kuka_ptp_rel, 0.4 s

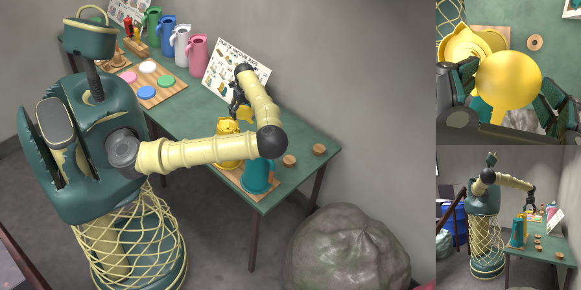R joints 109 36 74 114 -78 -79 -15, 653 -48 307, 1 0 -100, 100 1 1, 95. Torso joints 698. Base. Camera -87 -1253 1665, 30 59 -75, 89 -46 -1

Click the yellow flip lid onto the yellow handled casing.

PTP_REL {A1 -0.78, A2 -1.97, A3 0.77, A4 3.04, A5 -1.08, A6 0.84, A7 -6.38}
GRIP(85.1)
SET_torso({t1 -0.8})
